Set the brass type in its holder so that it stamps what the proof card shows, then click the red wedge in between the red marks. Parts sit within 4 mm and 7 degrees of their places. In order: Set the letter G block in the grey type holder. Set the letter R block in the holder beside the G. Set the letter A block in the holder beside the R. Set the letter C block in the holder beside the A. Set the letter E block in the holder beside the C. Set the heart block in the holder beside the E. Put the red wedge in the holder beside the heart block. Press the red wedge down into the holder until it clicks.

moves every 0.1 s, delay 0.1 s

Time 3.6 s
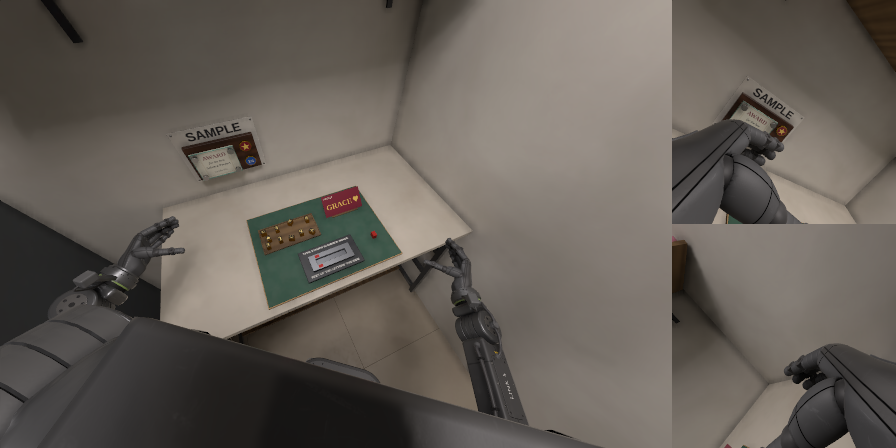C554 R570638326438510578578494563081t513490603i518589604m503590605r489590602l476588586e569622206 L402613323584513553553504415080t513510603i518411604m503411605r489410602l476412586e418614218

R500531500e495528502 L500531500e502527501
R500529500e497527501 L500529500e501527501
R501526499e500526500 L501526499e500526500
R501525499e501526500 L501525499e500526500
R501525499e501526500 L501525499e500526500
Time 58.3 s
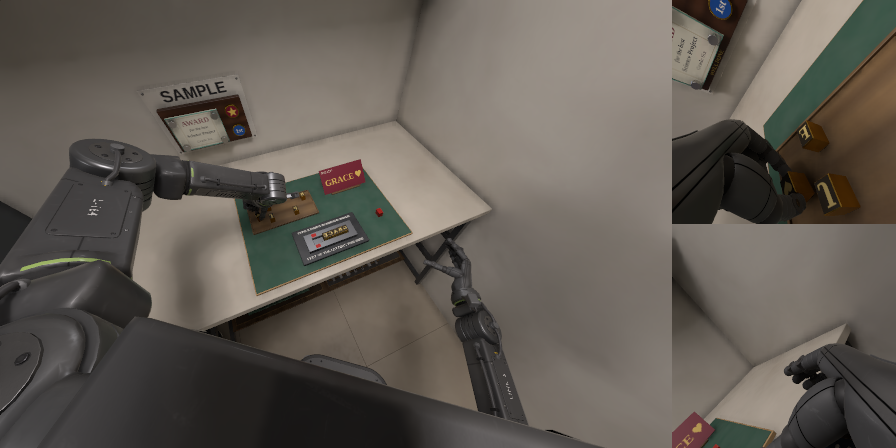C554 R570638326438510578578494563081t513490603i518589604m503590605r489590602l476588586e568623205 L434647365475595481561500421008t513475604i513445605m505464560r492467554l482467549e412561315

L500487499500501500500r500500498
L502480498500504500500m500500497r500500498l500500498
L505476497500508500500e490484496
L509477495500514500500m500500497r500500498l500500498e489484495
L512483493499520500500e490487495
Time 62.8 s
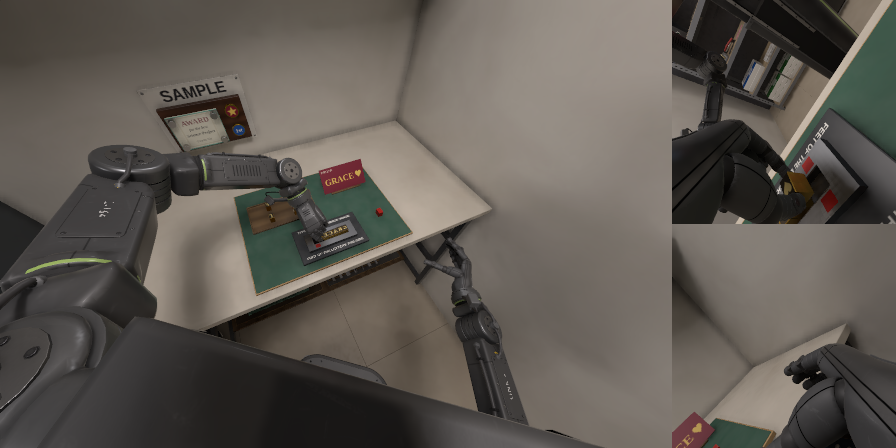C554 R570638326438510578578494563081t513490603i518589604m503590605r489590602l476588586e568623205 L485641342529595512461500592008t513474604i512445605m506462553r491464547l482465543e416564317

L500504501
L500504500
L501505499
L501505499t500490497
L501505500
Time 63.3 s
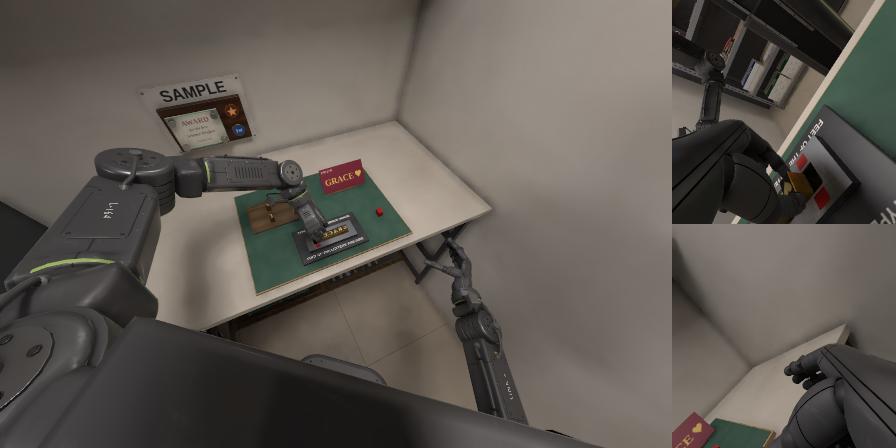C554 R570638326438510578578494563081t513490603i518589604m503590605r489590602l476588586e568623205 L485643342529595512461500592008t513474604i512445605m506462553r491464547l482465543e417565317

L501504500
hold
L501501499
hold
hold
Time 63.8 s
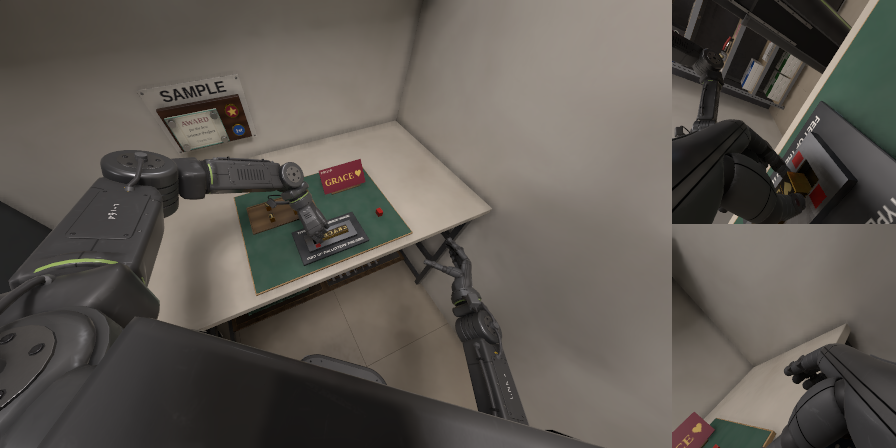C554 R570638326438510578578494563081t513490603i518589604m503590605r489590602l476588586e568623205 L485644343529595512461500592008t513474604i512445605m506462553r491464547l482465543e418566317

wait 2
Le498509497
Le496516494
Le495521492
Lt500494499i501506499
L499500499t500499500i500501500e498510496
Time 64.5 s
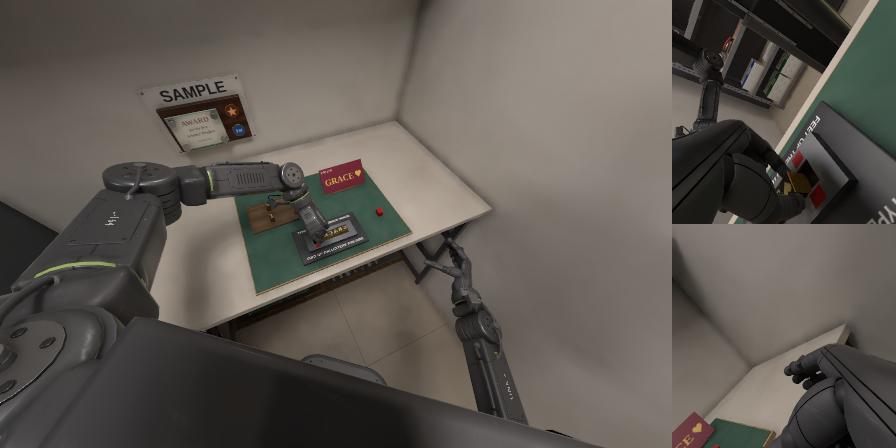C554 R570638326438510578578494563081t513490603i518589604m503590605r489590602l476588586e568623205 L485644342529595512461500592009t513475604i512445605m506462553r491464547l482465543e417570315

Lt500501500i500499500e500506498
Lt500501500i500499500
L500497499t500502500i500498500
L500494499t500503500i500497500
L501490499500498501500t500504500i500496500
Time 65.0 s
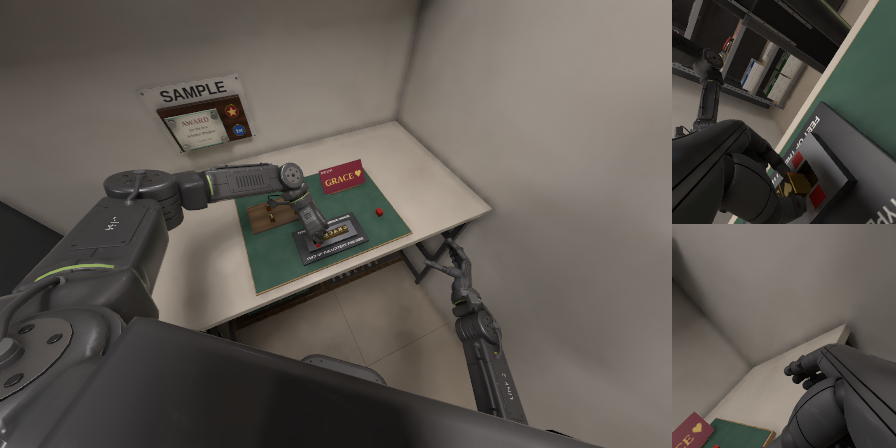C554 R570638326438510578578494563081t513490603i518589604m503590605r489590602l476588586e568623205 L485644342529595512461500592012t512477605i512442605m506462553r491464547l482465543e416573314

L503486500500495501500t500504500i500498500m500501503r500501502l500500501
L506485502499491502500m500500505r500502505l500500503
L510487504498485503500m500500505r500501504l500501503
L514491505497478504500m500500505l501502505
L517495507496472505500m500501504r500500502l500501503
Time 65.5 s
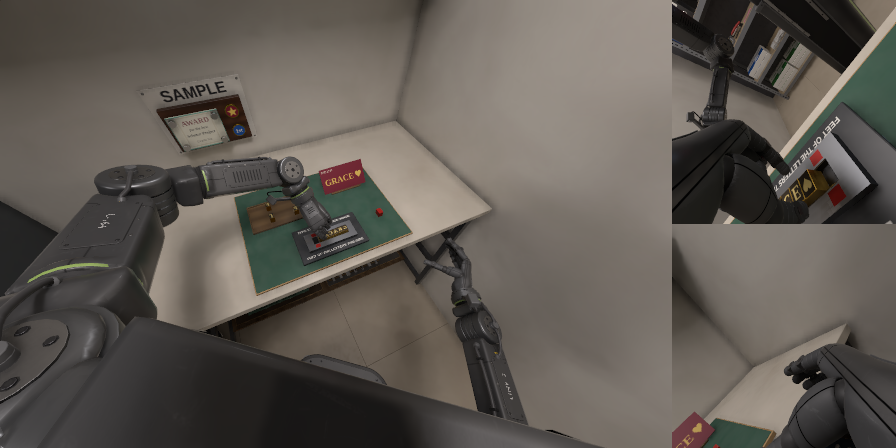C554 R570638326438510578578494563081t513490603i518589604m503590605r489590602l476588586e568623205 L488639344524596514449500586017t512481605i512440605m506462557r492466551l482465546e415571314

L521497509495465506500t500501500
L525498512494459506500m500501503r500500502l500500501
L528499514492452506500r500500502
L531499516489447505500e514490509
L533499518488443503500r500500502l500500501e519483512
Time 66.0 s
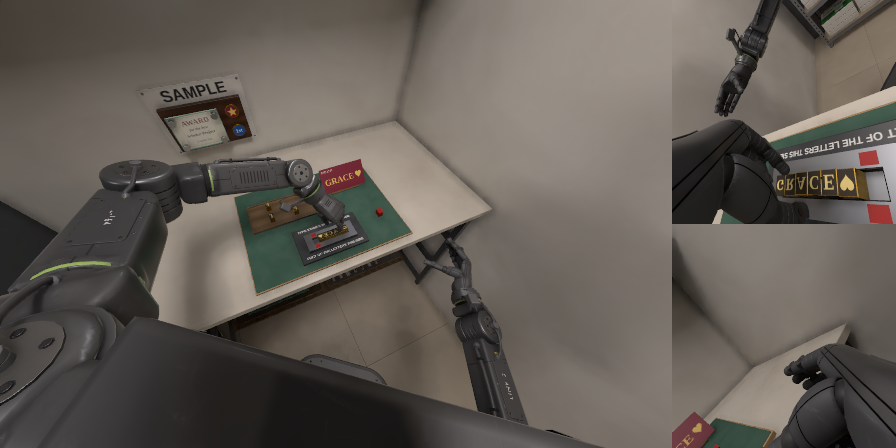C554 R570638326438510578578494563081t513490603i518589604m503590605r489590602l476588586e568623205 L497639349506599514410499544017t512482605i512439605m506464562r492466554l482467549e417570316

L534499519487440501500
L534499519487440499500
L533499518488440496500e527489510
L532498518489441494500l501501501e524503506
L531498518490440491500
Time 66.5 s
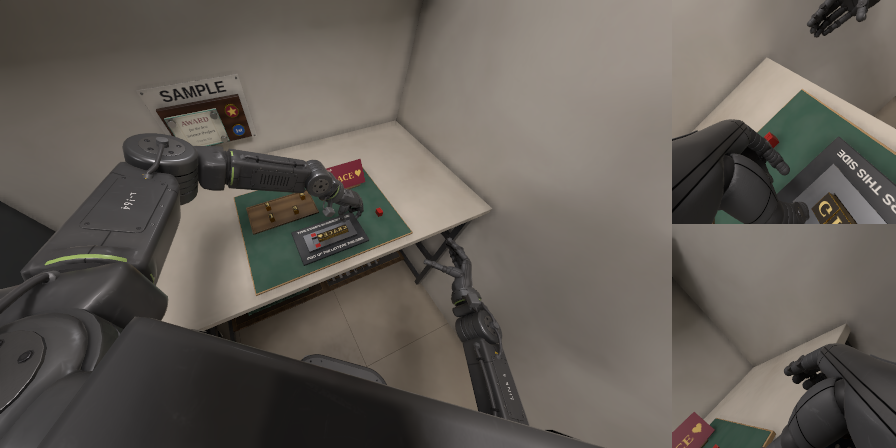C554 R570638326438510578578494563081t513490603i518589604m503590605r489590602l476588586e568623205 L511639357501600495409499458017t512482605i512439605m506464562r492466555l482467550e427562321

L531499519492440490500
L530500518494440488500
L529500517496441488500e533532496
L526500515498445488500e537528495
L523500513500451489500e539523495
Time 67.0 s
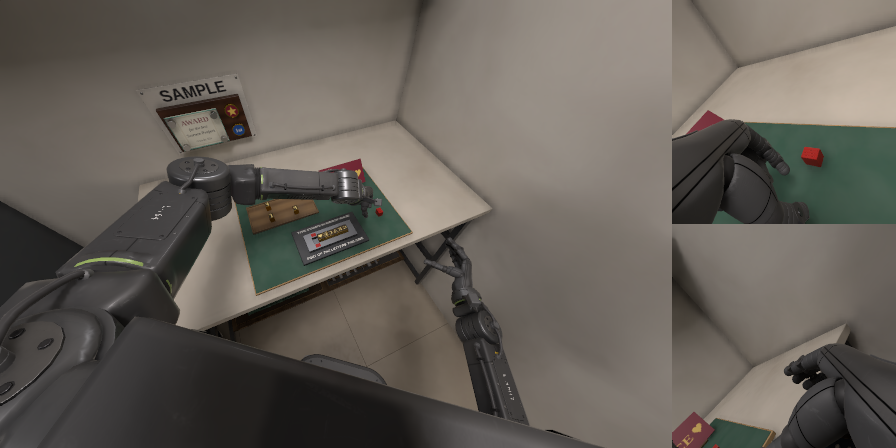C554 R570638326438510578578494563081t513490603i518589604m503590605r489590602l476588586e568623205 L525638364523597492474499404017t512482605i512439605m506464562r492466555l482467550e438572321

L520502510501458491500
L517505507502464493500
L514509506502471494500e535512493
L510511504503478496500e531509493
L507511503502485497500e523506494
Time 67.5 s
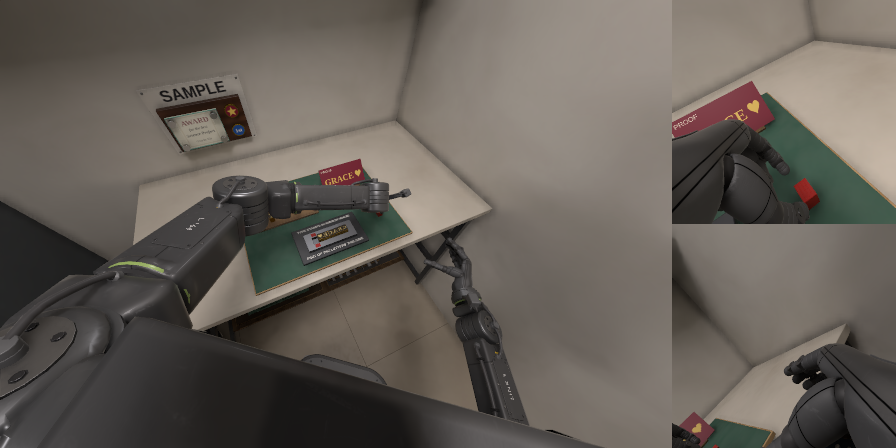C554 R570638326438510578578494563081t513490603i518589604m503590605r489590602l476588586e568623205 L533640369535593510530499404017t512482605i512439605m506464562r492466555l482467550e454581319

L503509501501490498500
L501505500501495499500
hold
hold
hold
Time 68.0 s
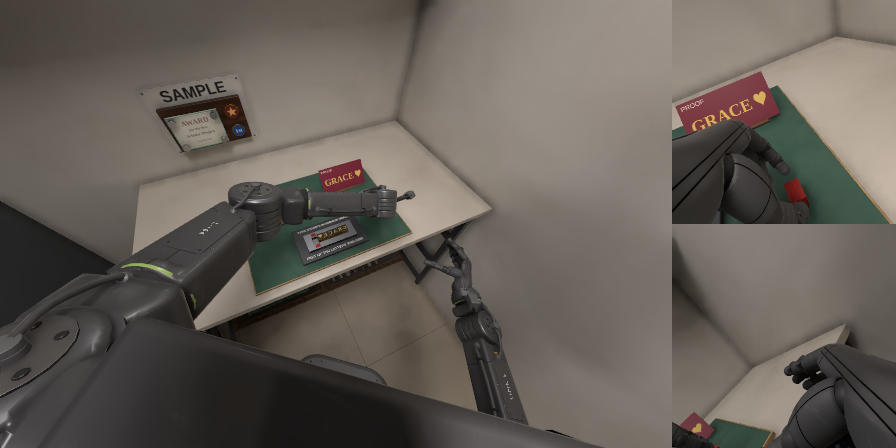C554 R570638326438510578578494563081t513490603i518589604m503590605r489590602l476588586e568623205 L535644370536592516540500409017t512482605i512439605m506464562r492466555l482467550e460583317

hold
L499502501
L498505503500501500500
L498508503
L498510502
L499509500
L499507500
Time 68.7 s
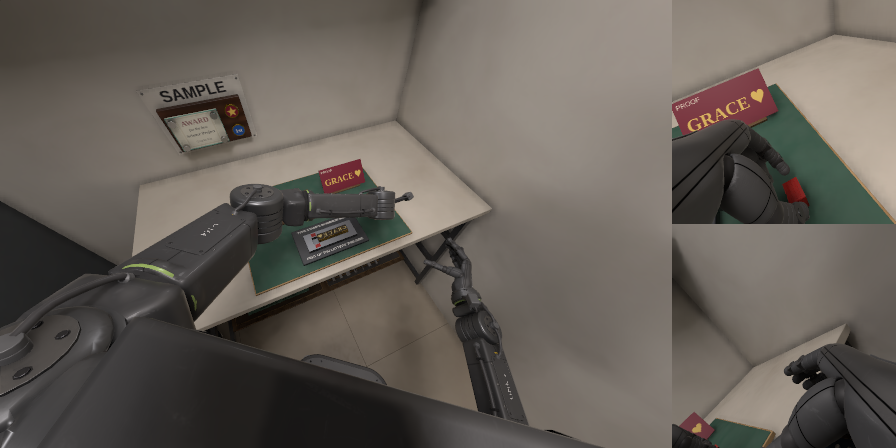C554 R570638326438510578578494563081t513490603i518589604m503590605r489590602l476588586e568623205 L535646371536592515539500408017t512482605i512439605m506464562r492466555l482467550e461584316

L500504499
hold
hold
hold
Lt500496500i500503500
Lt500494500i500505500
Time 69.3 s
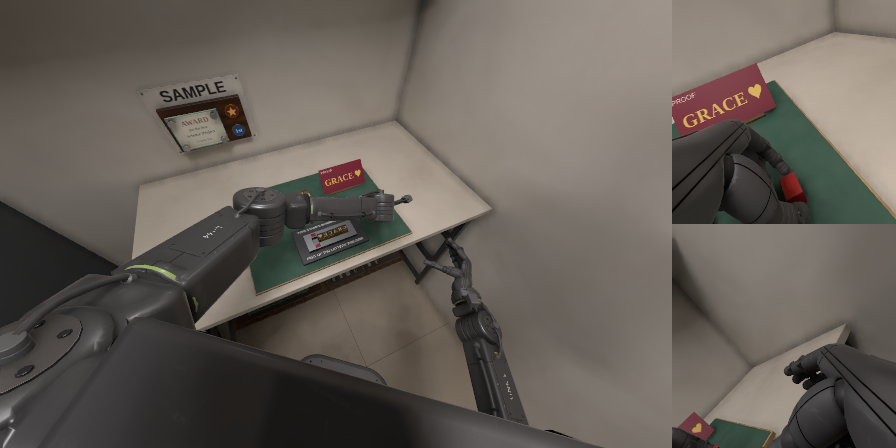C554 R570638326438510578578494563081t513490603i518589604m503590605r489590602l476588586e568623205 L535648371536592515540500408017t512482605i512440605m506464562r492466555l482467550e461585315

Li500506500
Lt500495500i500506500
Lt501495500i501506500
Lt501497499i501504499l500500499
Lt501493498i501508498m500500498r500500499l500500498
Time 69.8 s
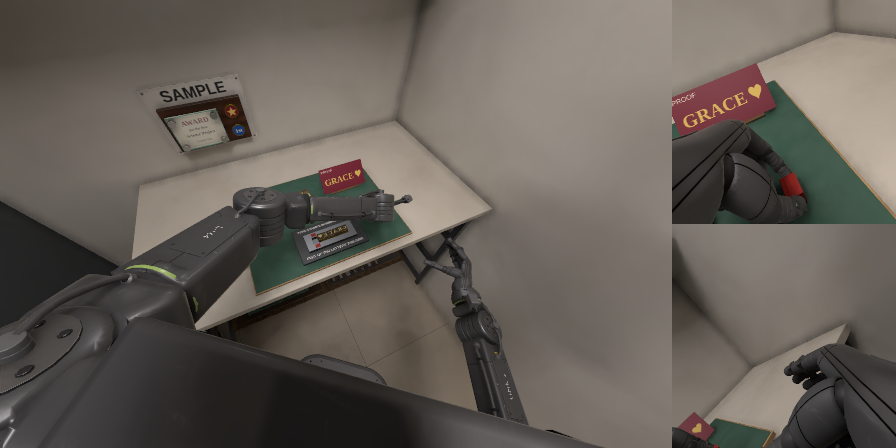C554 R570638326438510578578494563081t513490603i518589604m503590605r489590602l476588586e568623205 L535648371536592515540500408009t512476605i513445606m506464562r492466555l482467550e461585315

Lt501489496i502511496m500500497r500500497
L499498499l501500498
L499493499t501488497i502511497m500500497l501500498
L497486498i501511497m500500497r500500498
L492478495r500500498l500500498
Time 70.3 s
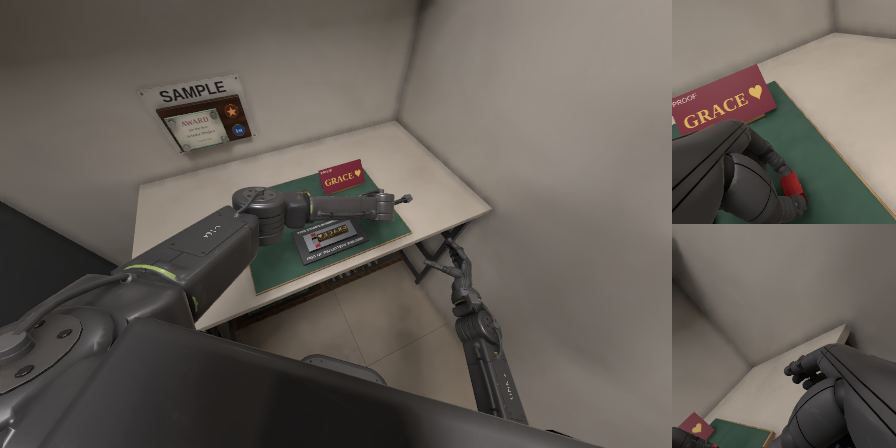C554 R570638326438510578578494563081t513490603i518589604m503590605r489590602l476588586e568623205 L535647371536592515540500408008t513476604i513446605m506464559r492466553l483467547e461585316

L484474491m500500497r500500498l500500498
L473476485e464489509
L462483478m500500497r500500498l500499498e454491506
L450490472e444495501
L441496467e437497495
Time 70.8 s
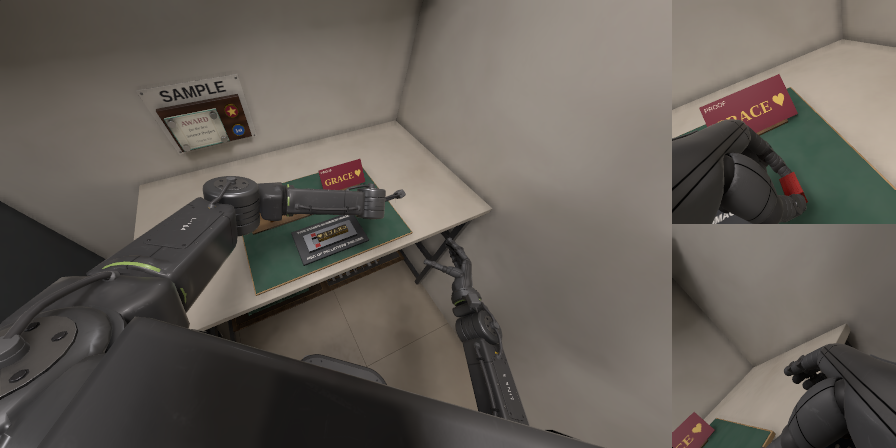C554 R570638326438510578578494563081t513490603i518589604m503590605r489590602l476588586e568623205 L525638366536592516540500408008t513475604i513446605m506464555r492466550l482467545e449581319

L435499463m500499499r500499498l500499499e433497490
L433500462e433495485
L434501462e435494480
L437502463e438493476
L445503467e448493476
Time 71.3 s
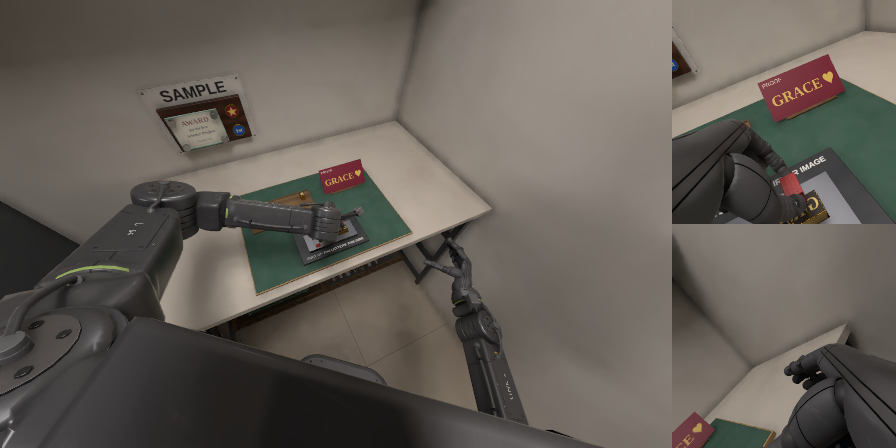C554 R570638326438510578578494563081t513490603i518589604m503590605r489590602l476588586e568623205 L498638350536592516540500408008t513475604i513446605m506463553r492465548l482466543e421579314

L454503473m500499499r499499499l500499499e458493478
L467504480e470494483
L478505487
L489505493
L495505496
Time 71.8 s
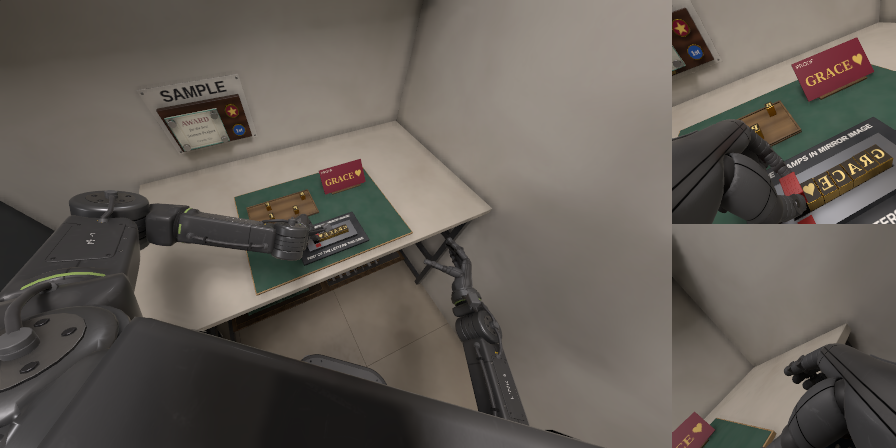C554 R570638326438510578578494563081t513490603i518589604m503590605r489590602l476588586e568623205 L482639341536592516540500408009t513475604i513446605m506462552r491464547l482465543e404577305

L498504498
L499503499
L500502499
hold
L500501499
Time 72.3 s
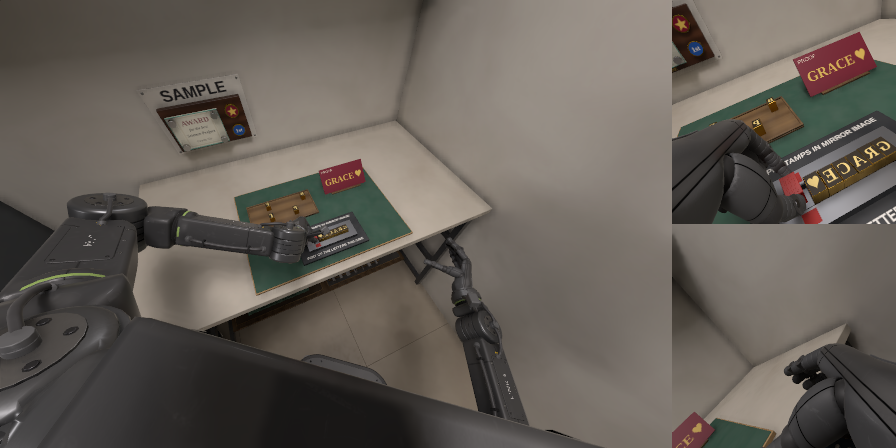C554 R570638326438510578578494563081t513490603i518589604m503590605r489590602l476588586e568623205 L481641341536592515540500408009t513475604i513446605m506462552r491464547l482465543e403577304

hold
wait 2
L501499499
L502499499
L503499499
L503499499
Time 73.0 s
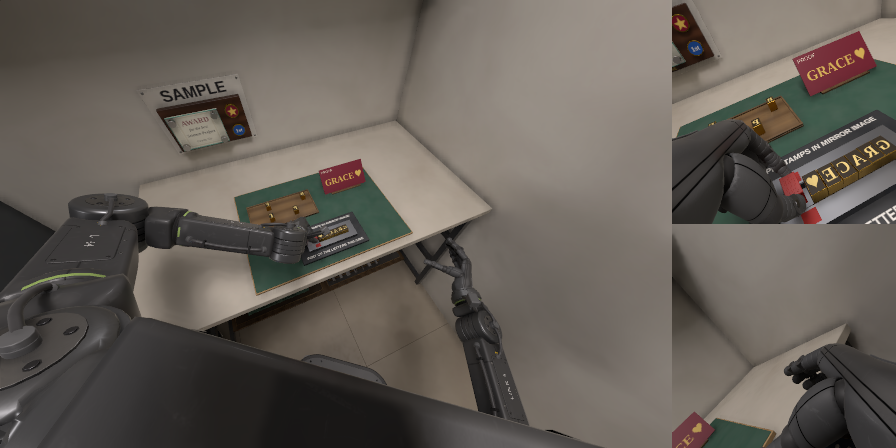C554 R570638326438510578578494563081t513490603i518589604m503590605r489590602l476588586e568623205 L481641341536592515540500408009t513475604i513446605m506462552r491464547l482465543e404578305

L503500499
L503501499
L502503499t500489497i502512497r500499500
L500505499
L499506499
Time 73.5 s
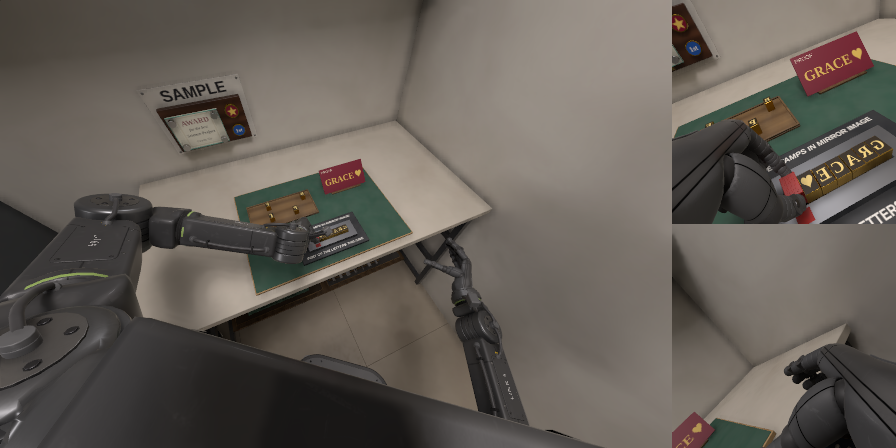C554 R570638326438510578578494563081t513490603i518589604m503590605r489590602l476588586e568623205 L483642341536592515540500408009t513475604i513446606m506462552r491464547l482465543e405578305

L500506499
L500506499
L500499499
hold
hold
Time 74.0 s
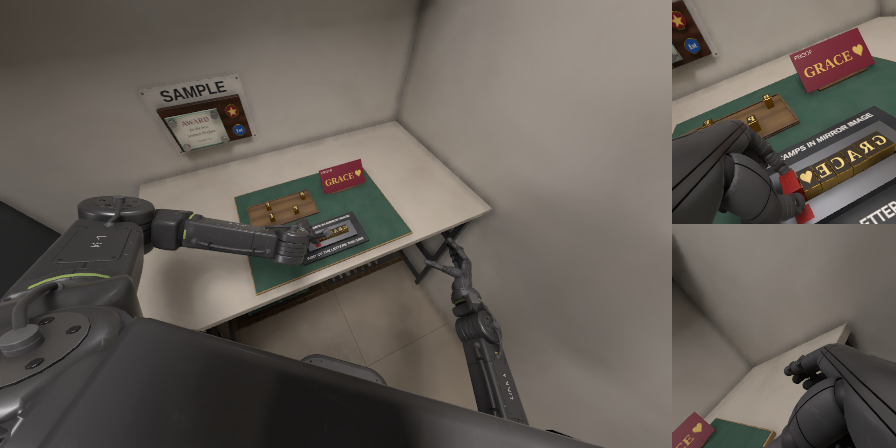C554 R570638326438510578578494563081t513490603i518589604m503590605r489590602l476588586e568623205 L482644341536592515540500408008t513474604i513445606m506462552r491464547l482465543e405579305

hold
hold
hold
L500498499
L500496499
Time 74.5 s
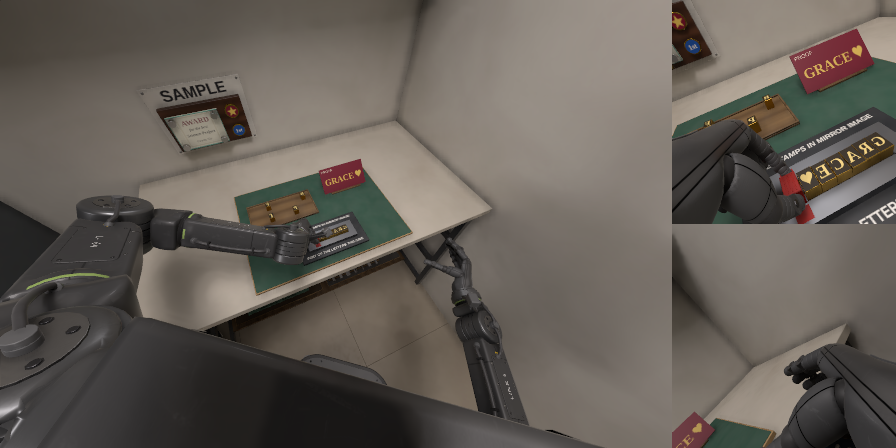C554 R570638326438510578578494563081t513490603i518589604m503590605r489590602l476588586e568623205 L482643341536592515540500408009t512475604i513445606m506462552r491464547l482465543e405579305

L500494499
L500494499
hold
hold
hold
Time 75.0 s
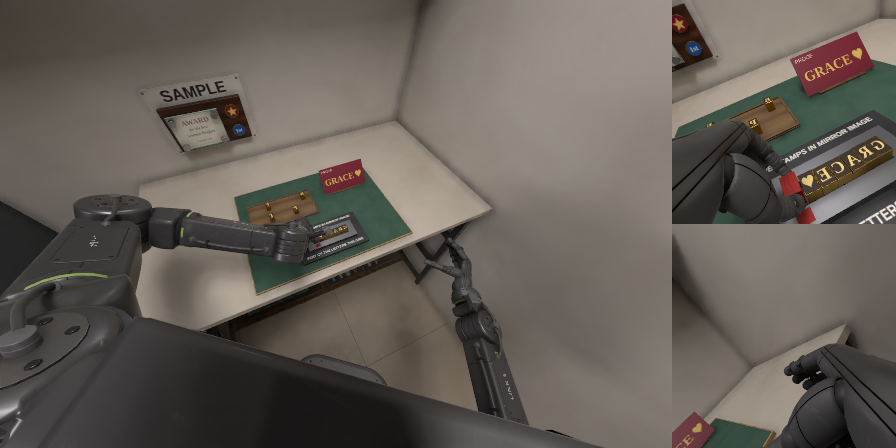C554 R570638326438510578578494563081t513490603i518589604m503590605r489590602l476588586e568623205 L482641341536592515540500408009t512475604i513445606m506462552r491464547l482465543e404578305

L500499499501500500500
L500499499503499501500
L503499498505498502500e508500506
L509501494505498501500e523480524
L504501497506497503500e536455539
L497501501506497503500e531456533
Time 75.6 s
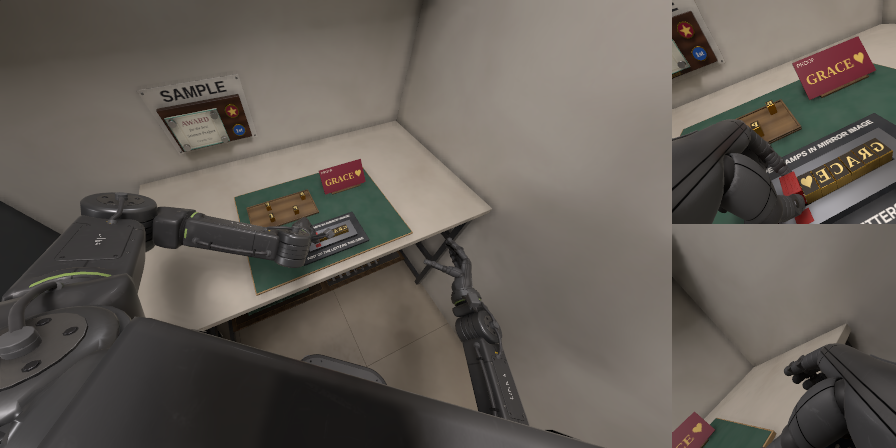C554 R570638326438510578578494563081t513490603i518589604m503590605r489590602l476588586e569623205 L484641340534592520541504409009t512475604i513445606m506462552r491464547l482465543e407577307

L493501504t502491498i502513496
L496503502e505497503
L499504499e500505499
L499505498t502489497e500507498
L500504499
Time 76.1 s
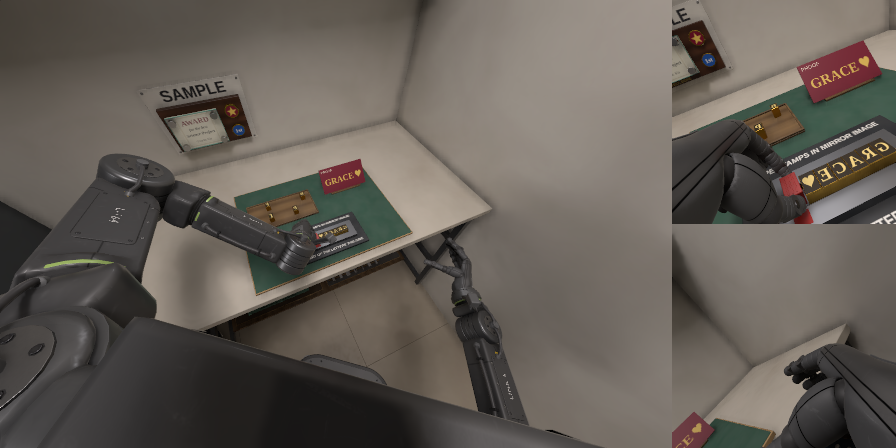C554 R570638326438510578578494563081t513490603i518589604m503590605r489590602l476588586e568623205 L482643341531591525543510410009t512476605i513446606m506462552r491464547l482465543e415568315

hold
hold
hold
hold
L500500499t501494499i501506499
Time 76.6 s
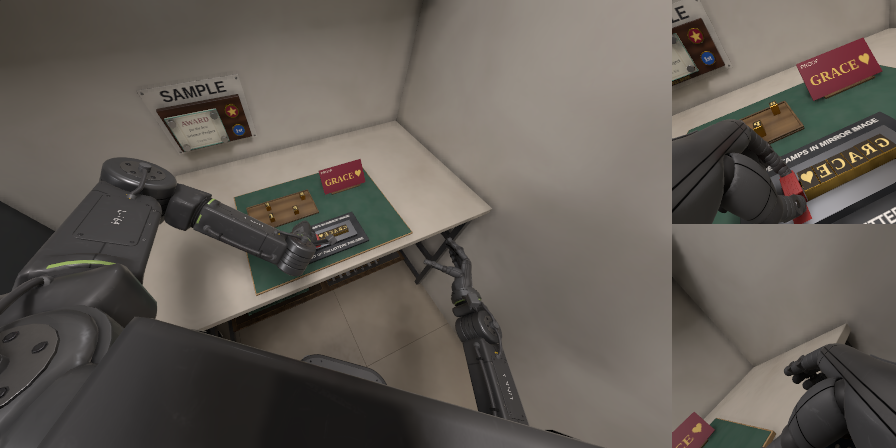C554 R570638326438510578578494563081t513490603i518589604m503590605r489590602l476588586e568623205 L483644341531592525543510410009t513476605i513446606m506462552r491464547l482465543e415569315

Lt500501500i500501500
Li500499500
L500498499t500502500i500499500
L500496499t500502500i500498500
L499493499499500500500t500503500i500497500e500492502
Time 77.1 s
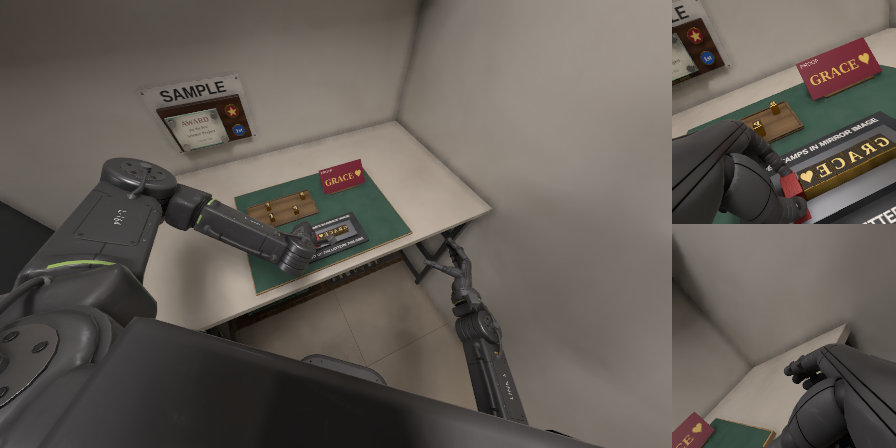C554 R570638326438510578578494563081t513490603i518589604m503590605r489590602l476588586e568623205 L483644341531592525543510410012t513478605i513444606m506462552r491464547l482465543e415569315

L498491499495500498500t500503500i500496500e494488500
L496491500491500496500m500501504r500501503l500501503e489484498
L497493500492500496500t500501500m500501505
Lr500502506l501502505
Li500501500m499500505r500500503l500501502
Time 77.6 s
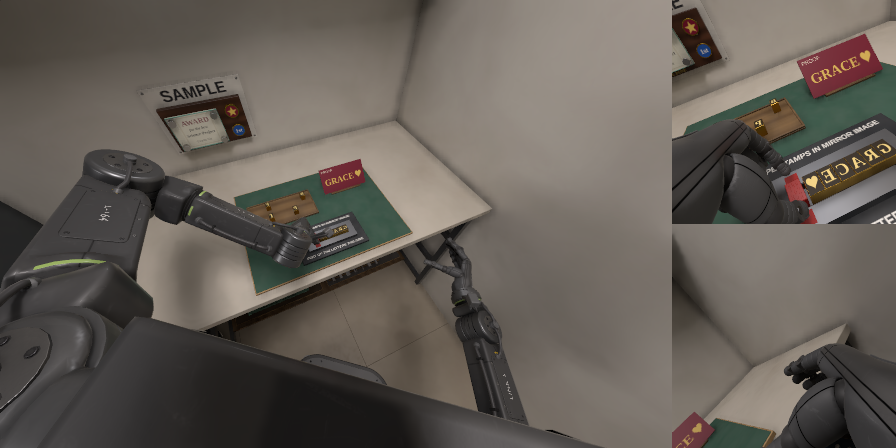C554 R570638326438510578578494563081t513490603i518589604m503590605r489590602l476588586e568623205 L482641341534592518543502410017t512481605i513440606m506463555r491465549l481465545e412564314

Lm499500505r500499503l501502503
Li500501499r500500502
Lt500499500i500499500m500500501l500500501
L499499499t513494500i500492500m500500502l500499500
Lt534478493i500472497m499492527r500503513l500500504
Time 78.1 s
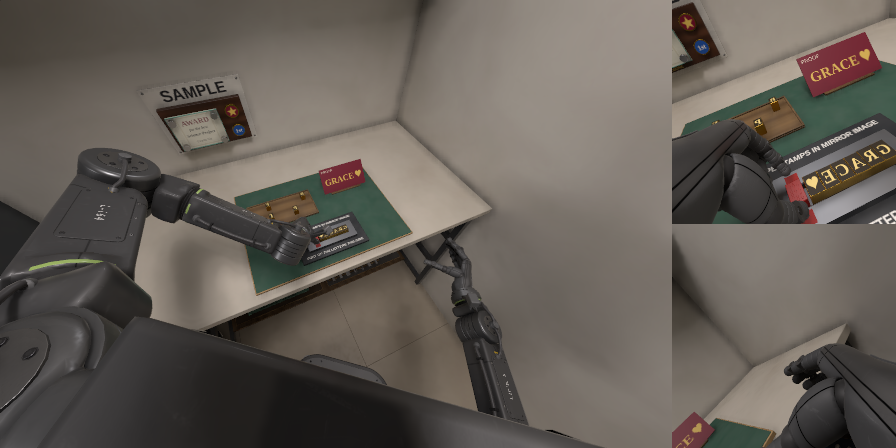C554 R570638326438510578578494563081t513490603i518589604m503590605r489590602l476588586e568623205 L482641341535592517543500410016t512481605i513441605m505463561r491465554l482468549e412564314

Lt543462480i506451485m498457544r498482541l498495524
Lt531450467i506450477m498419528r494438543l491466539
Lt502449462i507469482m500419501r494412513l480438523
Li506487489l484438501
Lt491486489m501483488r500475488l496461486
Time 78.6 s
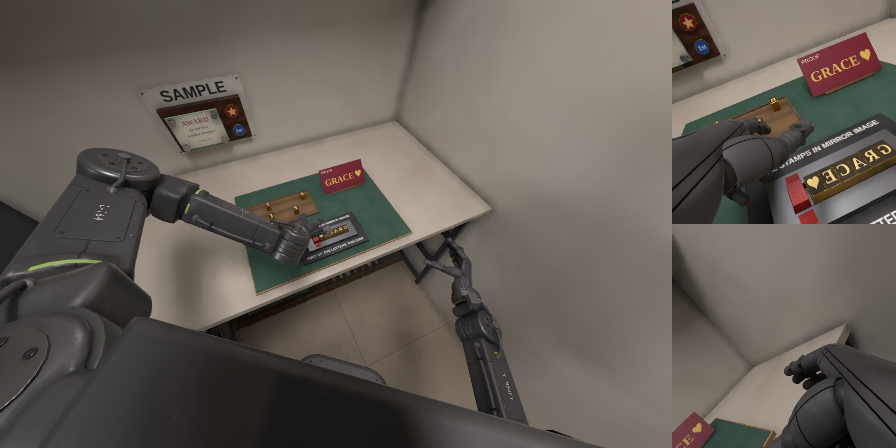C554 R570638326438510578578494563081t513490603i518589604m503590605r489590602l476588586e568623205 L482641341535592517543500410029t560430575i519385587m503392601r486412602l470439588e411564314

Lt496500501i499507507m500500499r500497497l500487491
Lt498512509i493532521m499535515r501521512l502502502
Lt491523511i492560523m500574503r503556509l505531513
Lt481533507i495568512m501579473r505577481l513560499
Lt474537497i499545502m502551458r505559459l514559474
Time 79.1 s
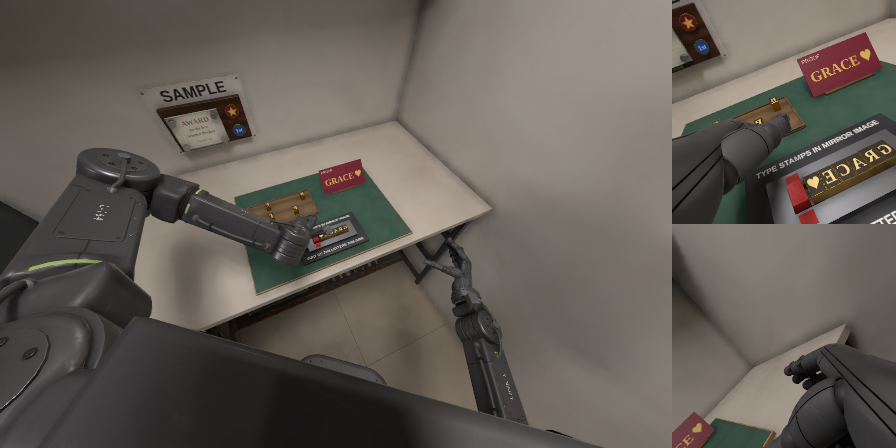C554 R570638326438510578578494563081t513490603i518589604m503590605r489590602l476588586e568623205 L482641341535592517543500410001t546425572i515411604m503412605r487407599l467409582e411564314

Lt480526494i501519498l506536464
Lt487515495i500503499l504510477
Lt495505498i500503499m500501496r500501494l503501493
Lr500500496l501500496
L500502499t499501499i500502499
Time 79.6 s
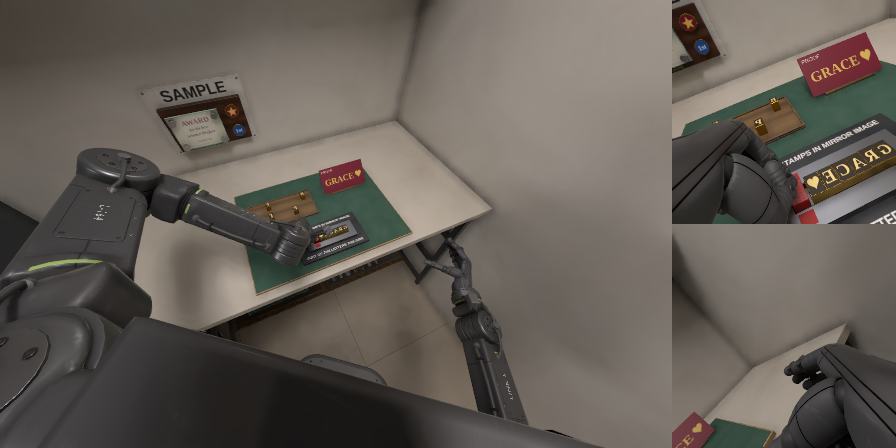C554 R570638326438510578578494563081t513490603i518589604m503590605r489590602l476588586e568623205 L482641341535592517543500410000t520461569i514457606m505463563r492466558l481468554e411564314

L500504500500500499500t499501499l500499497
L501506500t499501499
L500506500t499500499
L500507499
L500507498i500499501e500509498
